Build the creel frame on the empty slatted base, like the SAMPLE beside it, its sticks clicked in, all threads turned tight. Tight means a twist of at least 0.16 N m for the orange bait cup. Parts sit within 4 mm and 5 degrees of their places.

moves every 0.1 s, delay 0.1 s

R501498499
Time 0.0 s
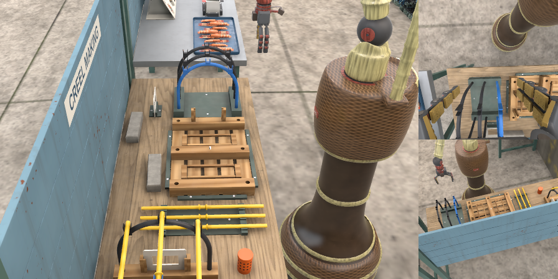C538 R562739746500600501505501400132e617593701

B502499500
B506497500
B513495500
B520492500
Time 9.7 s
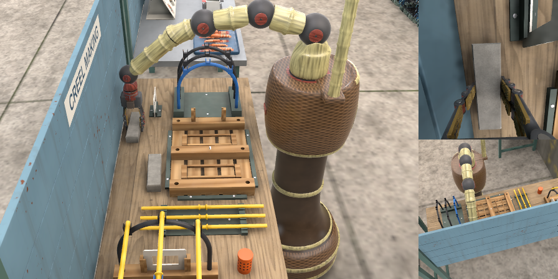C538 R415820697500600500600500500055e500688691

R501498500500500500490
hold
hold
hold
hold
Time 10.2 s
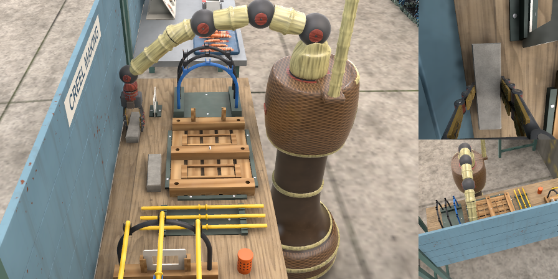C538 R415820697500600500600500500055e500688691

hold
R501487501
R501474500
R503455499500502501500
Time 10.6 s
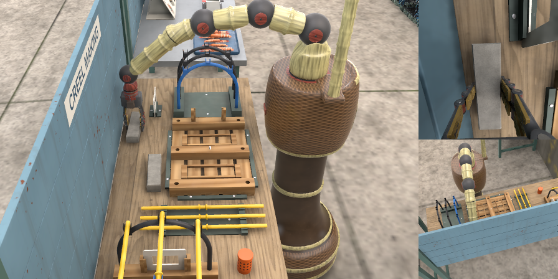C538 R415819697501600500600499500055e500687691

R508438498500504501500
R518435496500507500500
R527440493500509499500
R537452490500513499500
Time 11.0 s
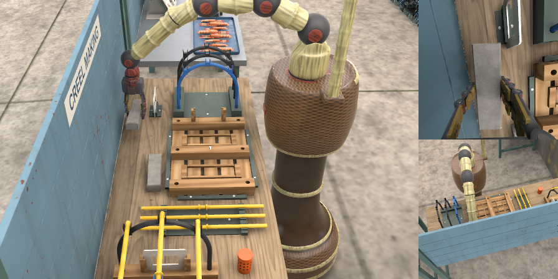C538 R419798696499600500600501493055e503667691

R542460488500516500500
R549470486500518499500
R553477485499519499500
R555485485499519499500
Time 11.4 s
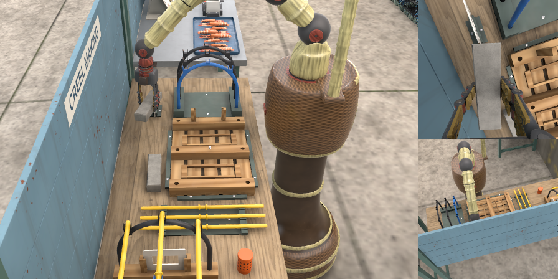C538 R437786691499600500596501471055e513645688

R554489486500520499500
R554492486500520499500
R554492486500520499500
R555492486500519499500
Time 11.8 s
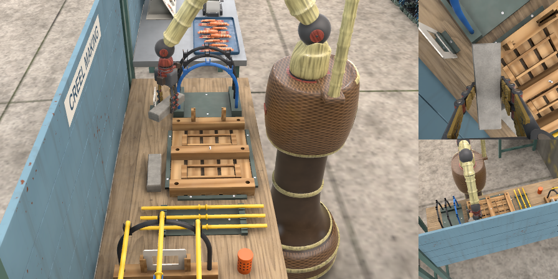C538 R458783685498600500584501445055e523632685

R554493486500519499500
R551496487499519499500
R548500488499520499500
R543505490500520499500
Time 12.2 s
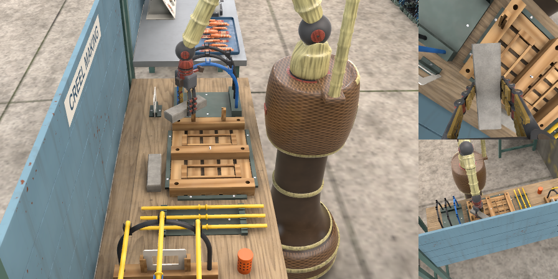C538 R480783679499600500566501425055e532623681

R539509490500519499500
R534514491500519499500
R531519493500520499500
R526525495500520500500
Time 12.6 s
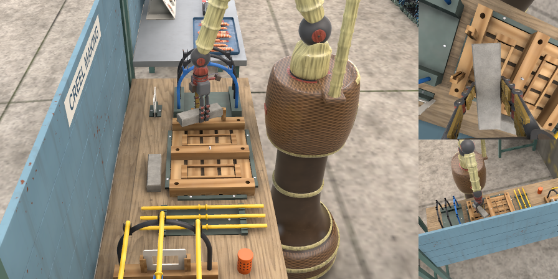C538 R494789675499600500542501409055e536622678

R521529496500519500500
R515533497499518500500
R510535499499517500500
R507530500500514500500
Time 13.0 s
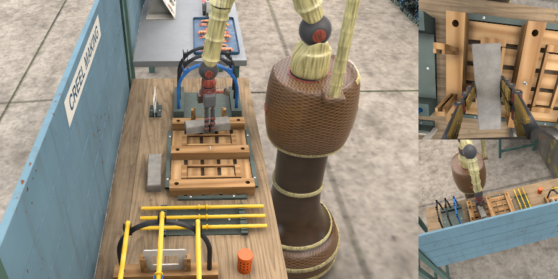C538 R502803673499600500516500401055e531631676

R504521501500510500500
R501508501500505501500
R502500501
hold
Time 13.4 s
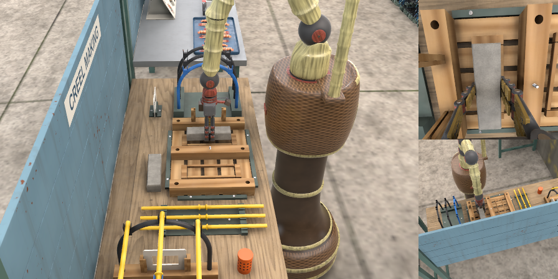C538 R503812673499600500504500400055e525640676

hold
hold
R501502499
R503507497
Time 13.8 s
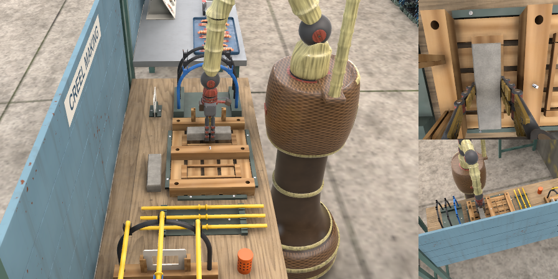C538 R503812673499600500504500400055e526640675

R504509498
R503506499
R501504501
R501506501
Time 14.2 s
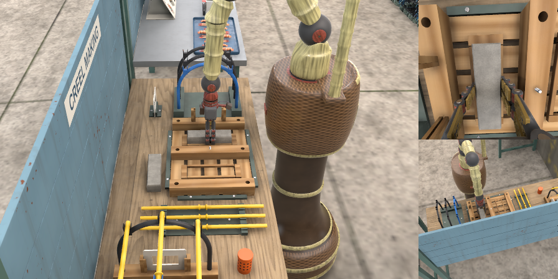C538 R503816672499600500504500400055e524644674

hold
hold
R502499501
R502491501
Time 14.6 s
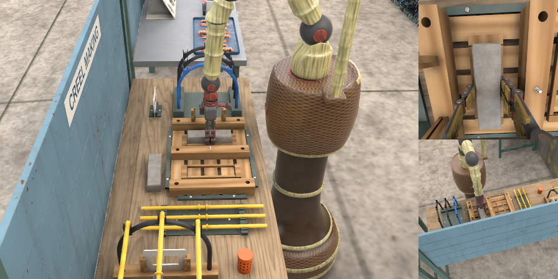C538 R503816672499600500504500400055e524644674

R502483501
R501478501
hold
R502494501
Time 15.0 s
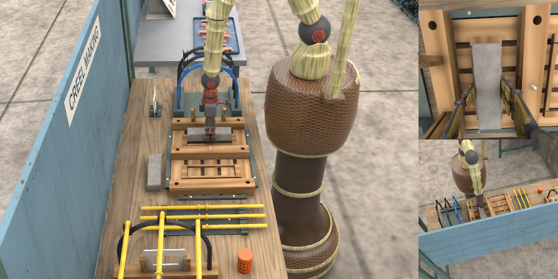C538 R503811672499600500504500400055e526640675

hold
hold
hold
hold
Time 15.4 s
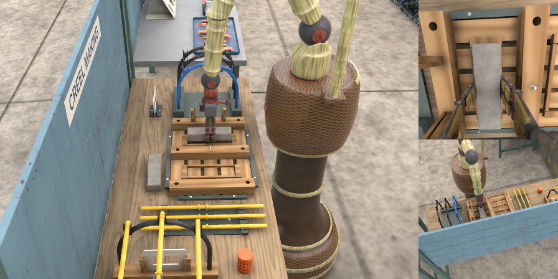C538 R503812672499600500504500400055e526640675

R501495501500500501500
hold
hold
hold
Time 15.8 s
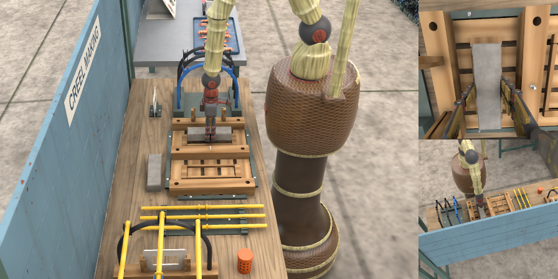C538 R504812672499600500504500400055e526640675

R501502501
R501508501
R501510502
R500506501
R501504501499500500500
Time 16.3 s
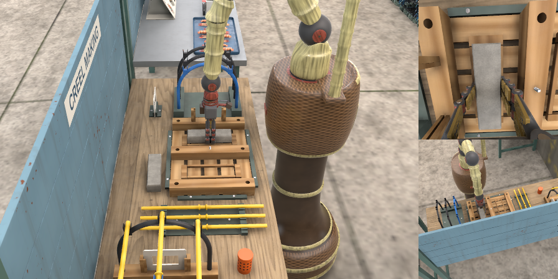C538 R503816672499600500504500400055e524644674

R501505501
R502506501
hold
hold
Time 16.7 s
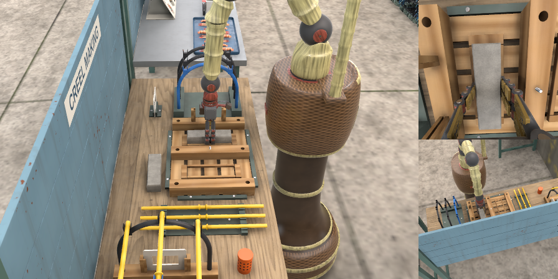C538 R503816672499600500504500400055e523644675

R502499501
R502491501
R502483501
R501477501
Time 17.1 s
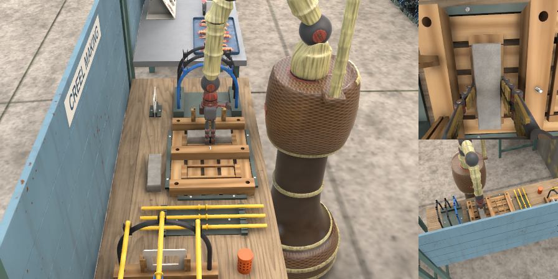C538 R503816672499600500504500400055e524644675

hold
R502494501
hold
hold
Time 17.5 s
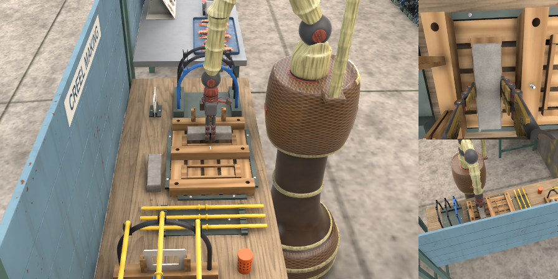C538 R504811672499600499504499400055e526640675

hold
hold
hold
hold
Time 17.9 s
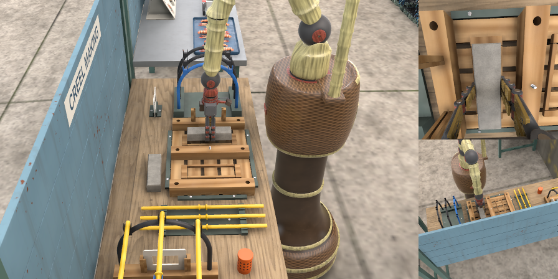C538 R503812672499600499504499400055e526640675

R501502500501500501500
R501508500
R502510500
R501507501
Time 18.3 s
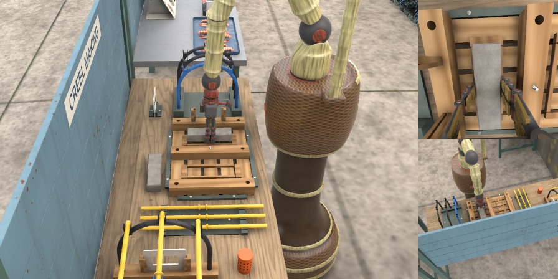C538 R504814672498600500504500400055e525642674

R502504502
R499499501
R501497501
hold
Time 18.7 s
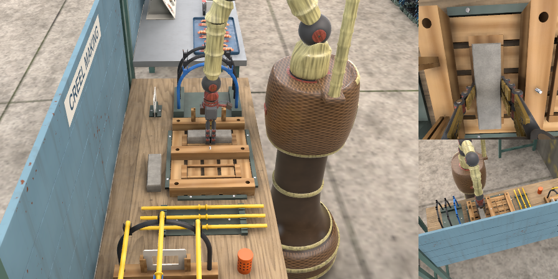C538 R504816672498600500504500400055e524644674

hold
hold
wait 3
R501496501
R501497501
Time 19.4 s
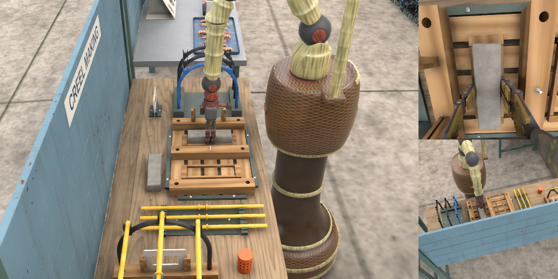C538 R504816672498600500504500400055e524644674

hold
R501498501
R501499501
R501496501
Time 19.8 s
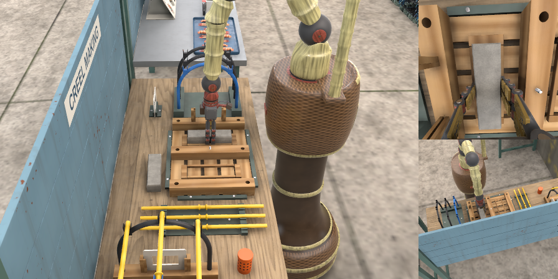C538 R504816672499600500504500400055e524644674

hold
hold
hold
hold
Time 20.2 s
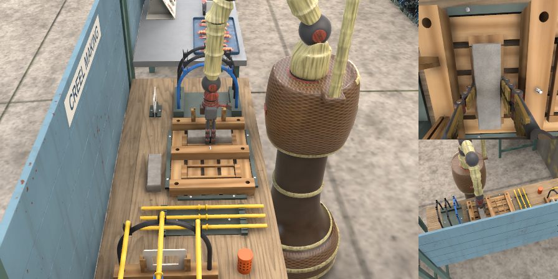C538 R504816672498600500504500400055e524644674

hold
R501499501500500500509
hold
hold
R501498501
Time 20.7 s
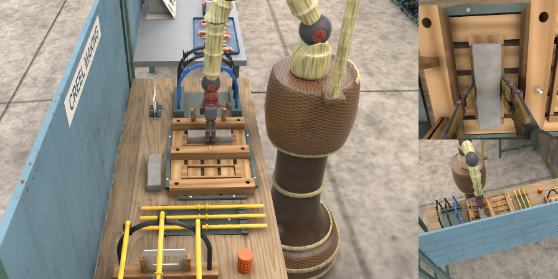C538 R504816672499600500504500400056e523644675

hold
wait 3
R502498501
hold
hold
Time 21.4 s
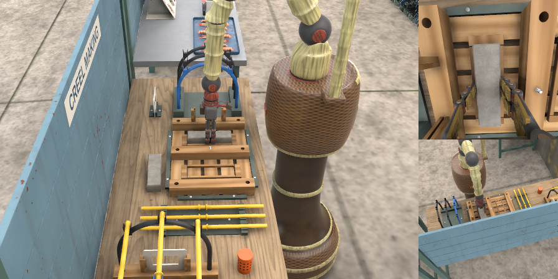C538 R504816672498600500504500400056e524644674

R502498501500500500518
hold
hold
hold
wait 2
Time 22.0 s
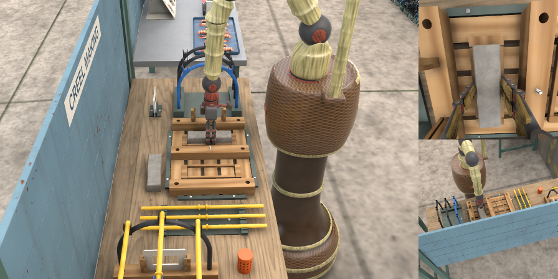C538 R504816672499600500504500400064e524644674

hold
hold
hold
hold
R501487501
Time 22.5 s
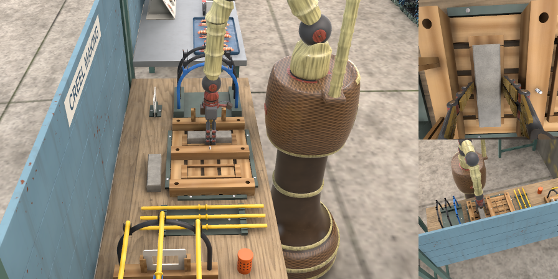C538 R504816672499600500504500400074e524644674

R501476501500500500508
R499470500500503501500
R498473498500508500500
R491477492500513500500
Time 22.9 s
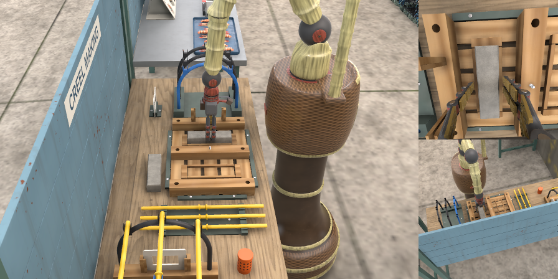C538 R504808672498600500502500400074e528637675

R483481485500517499500
R477485478500519500500
R473488474499520500500
R472491473499520500500
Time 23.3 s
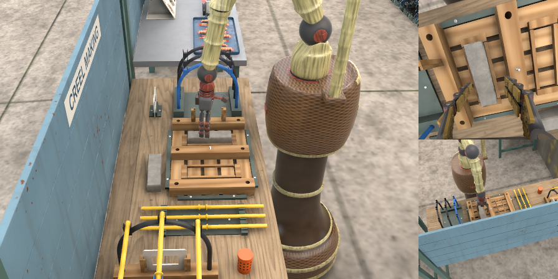C538 R498801666498600501481500402082e530632671

R470491472499520500500
R470493472499520500500
R469493471499520500500
R469494470500520500500
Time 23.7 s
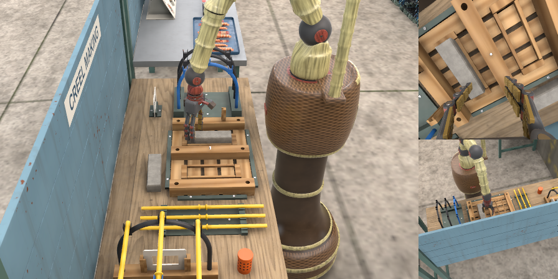C538 R486798655499600500454500411082e529633665

R469493470500520501500
R469493470499520501500
R469493471499521501500
R468493470499521501500
